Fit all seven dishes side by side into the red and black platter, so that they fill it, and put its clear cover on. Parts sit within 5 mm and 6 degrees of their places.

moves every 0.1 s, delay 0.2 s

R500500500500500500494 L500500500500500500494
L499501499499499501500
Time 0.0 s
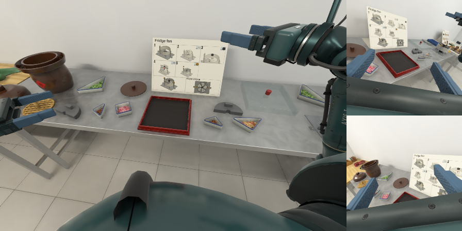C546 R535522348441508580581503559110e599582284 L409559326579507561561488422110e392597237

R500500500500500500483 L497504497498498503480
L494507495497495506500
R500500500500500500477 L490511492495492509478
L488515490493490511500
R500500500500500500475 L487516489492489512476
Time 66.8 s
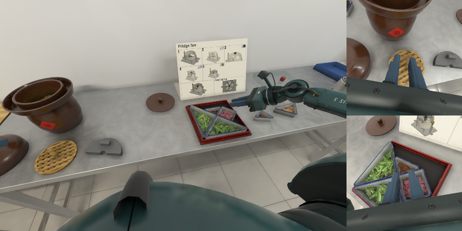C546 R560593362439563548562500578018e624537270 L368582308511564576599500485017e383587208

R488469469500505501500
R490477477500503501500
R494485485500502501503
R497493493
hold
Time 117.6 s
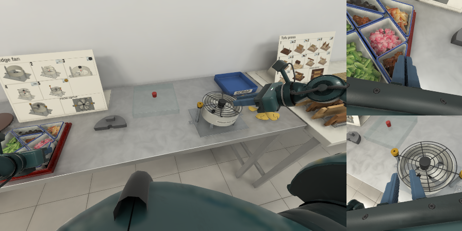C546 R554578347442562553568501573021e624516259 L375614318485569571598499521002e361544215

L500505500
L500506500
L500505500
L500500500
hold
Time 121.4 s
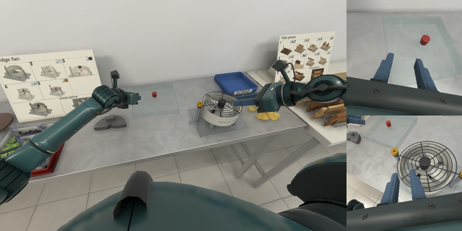C546 R554578347442562553568501573021e624516259 L454597384518561577598500478044e401574281

L530495525501505499500
L520497516501503499500
L509499508
L503500503
hold
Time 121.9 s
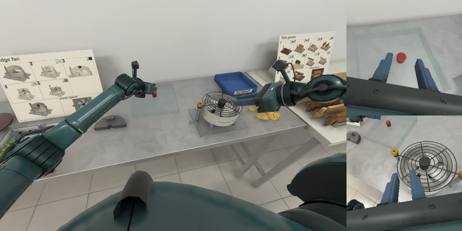C546 R554578347442562553568501573021e624516259 L468595395524559577596500471044e414570290

L500500500500501500500
hold
L499500500
hold
L500503503
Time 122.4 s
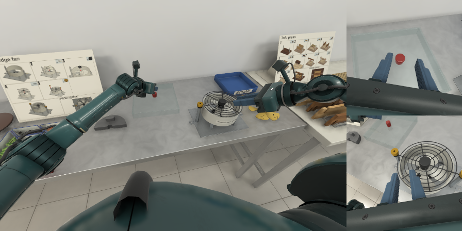C546 R554578347442562553568501573021e624516259 L468595395524559577595500470044e414570290

L501507506
L502513511
L503518516
L503521517
L502521514
L501519509
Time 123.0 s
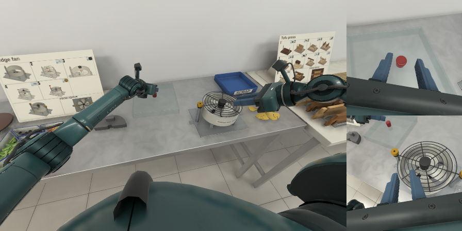C546 R554578347442562553568501573021e624516259 L469601401524559577595500470044e422569293

L501516505
L501512502
L500508501
L500505500
hold
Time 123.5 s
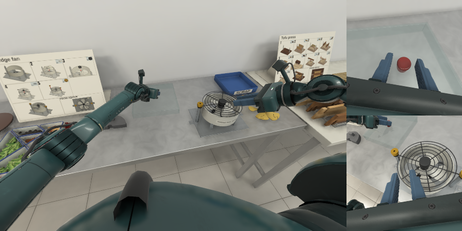C546 R554578347442562553568501573021e624516259 L470610405524559577595500470044e427569294

hold
L500500500500500500460
L500500500500500500460
L500500500500500500460
L500500500500500500465
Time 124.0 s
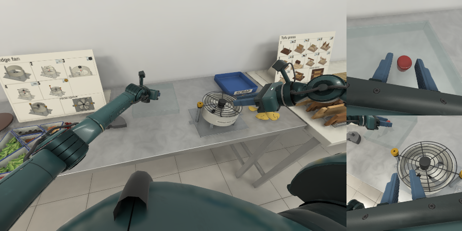C546 R554578347442562553568501573021e624516259 L470611405524559577595500470034e428569293

hold
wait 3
L500495501501500499500
L500489501
L501480501
L501473500
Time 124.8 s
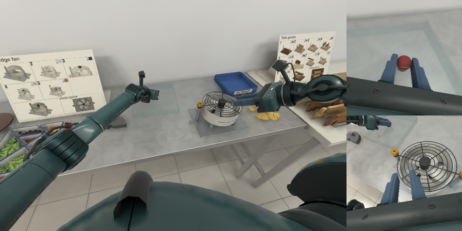C546 R554578347442562553568501573021e624516259 L470610405524559577595500470026e427569293

L500469500
L500470500
L500478500
L500486500
L500493500
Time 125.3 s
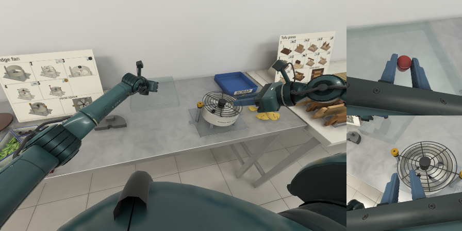C546 R554578347442562553568501573021e624516259 L470597405525559577595500470026e423565295

hold
hold
L498497492
L495494483
L490490472
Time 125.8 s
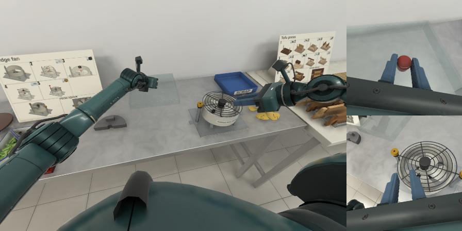C546 R554578347442562553568501573021e624516259 L470594405525559577595499470026e422565294

L488486462501500500500
L486485455
L485484452
L484483452500500500500
L484483452
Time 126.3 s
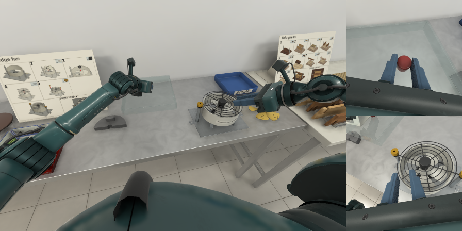C546 R554578347442562553568501573021e624516259 L464588386524558578595500470026e403571284

L482485454e467499474
L478488458e468496473
L469493467500499500500e468495470
L460497476e468493467
L453501484e469490465
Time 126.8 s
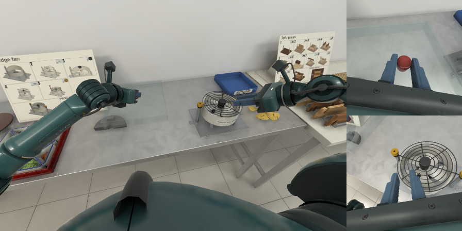C546 R554578347442562553568501573021e624516259 L453581362524558577596499470026e385571269

L449503488e470488463
L447503489501499500500e473486462
L447504489e476483463
L448504489500498501500
L447504489
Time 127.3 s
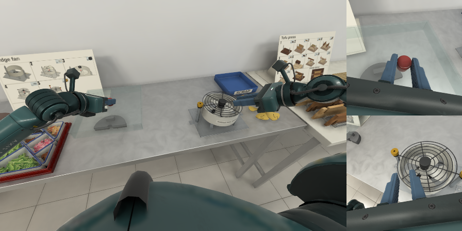C546 R554578347442562553568501573021e624516259 L427583354524558578596499471026e370564249

L448503489
L448504489500498500500
L448503490
L448504489
L448504488501499501500
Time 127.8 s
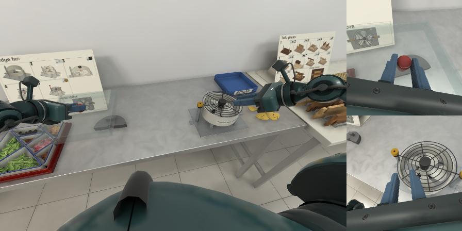C546 R554578347442562553568501573021e624516259 L399586349522559578596499474026e362554233

L449505486500498501500
L452507483
L454509478
L455511474501499500500
L457511472
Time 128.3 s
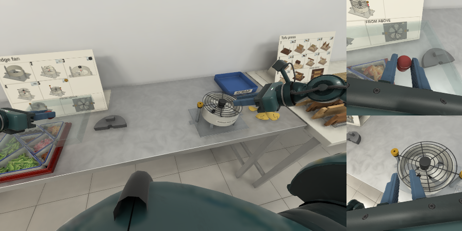C546 R554578347442562553568501573021e624516259 L372589341520559578597500475026e360547222

L459511473500499501500
L463510475
L472508481500499500500
L482504488
L492501494
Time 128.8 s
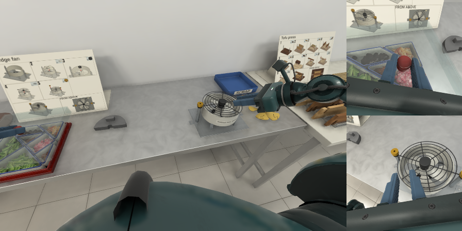C546 R554578347442562553568501573021e624516259 L350596327519558579597500477026e360540215

L498500498
hold
hold
hold
L500500501500501500500
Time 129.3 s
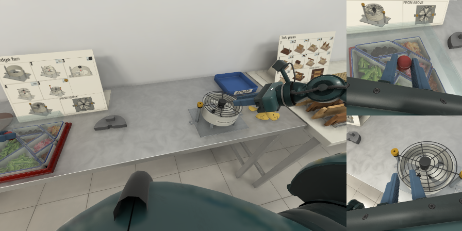C546 R554578347442562553568501573021e624516259 L347597325519558579597500477026e360540215

L500502501
L500503501
L500504500
L500505499
L500505499
L500504500
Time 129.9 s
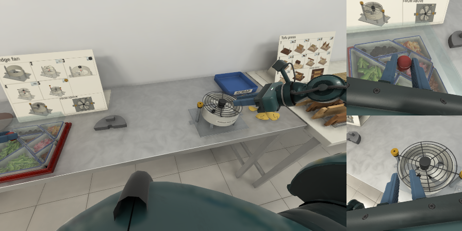C546 R554578347442562553568501573021e624516259 L347599326519559579597500476026e360542216

L500504500
L500504500
L500505500
L500505500
L500504499
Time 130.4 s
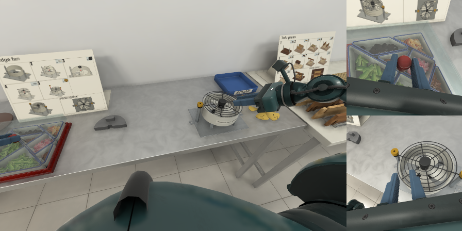C546 R554578347442562553568501573021e624516259 L347602326519559579597500476026e360544216

L501504499
L501504500
L500505500
L500504500
L500504500
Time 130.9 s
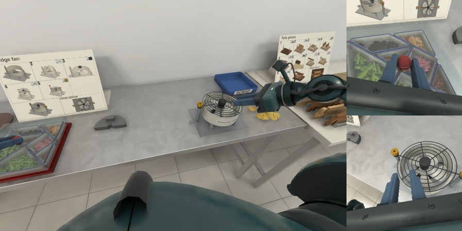C546 R554578347442562553568501573021e624516259 L347605326519559579597500476026e361545217

L500504500
L500505500
L500504500
L500503500
hold
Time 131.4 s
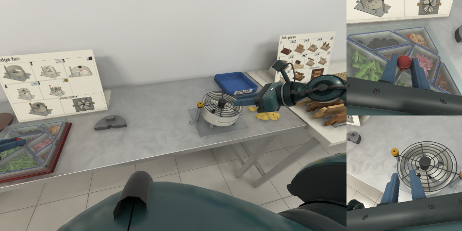C546 R554578347442562553568501573021e624516259 L347608326519558579597500476026e361547217

hold
L500500500500500500500
hold
hold
hold
L500499500
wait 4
L500500500500500500517
hold
hold
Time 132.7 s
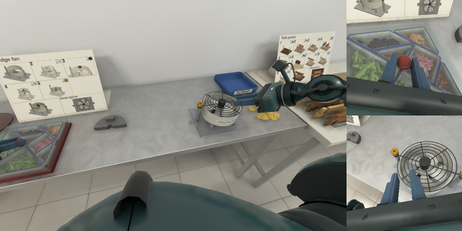C546 R554578347442562553568501573021e624516259 L347608326519558579597500476026e361547217

hold
hold
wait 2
L501499500
L501493500499500500500
L502486499
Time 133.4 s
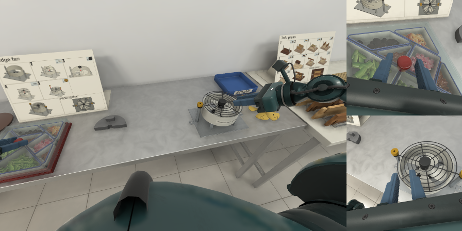C546 R554578347442562553568501573021e624516259 L347608326519558579597500476043e361547217

L508480498500501500500
L517478495500502500500
L527478492499503500500
L536478489499504500500
L542478488499504500500
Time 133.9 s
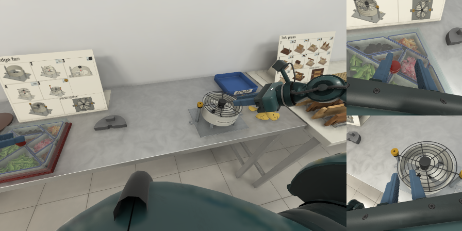C546 R554578347442562553568501573021e624516259 L354598324521559578597500474043e360537213

L544479487499504500500
L545479487499505500500
L544479488499505500500
L542479488499505500500
L541480488499505500500
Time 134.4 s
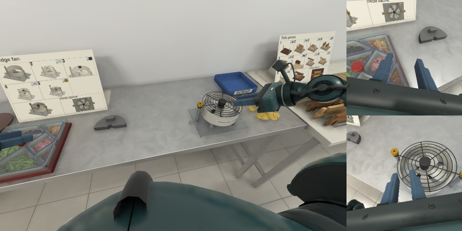C546 R554578347442562553568501573021e624516259 L377586317527561575594500467043e363520208

L534484491499504500500
L523489494
L513494497500502500500
L505497499500501500500
hold
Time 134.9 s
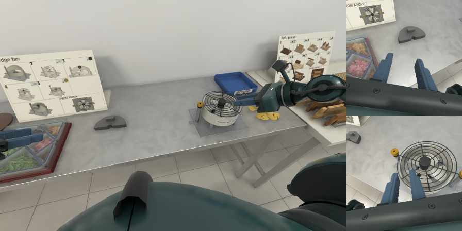C546 R554578347442562553568501573021e623516259 L392579312530562572592500461043e366508207

hold
hold
hold
hold
hold
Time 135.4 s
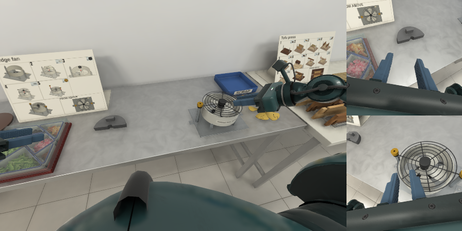C546 R554578347442562553568501573021e624516259 L392579312531562572592500461043e366508207

hold
hold
hold
hold
hold
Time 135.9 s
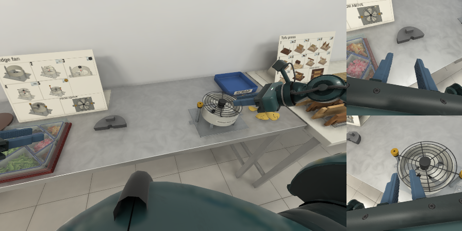C546 R554578347442562553568501573021e624516259 L392579312531562572592500461043e366508207

done
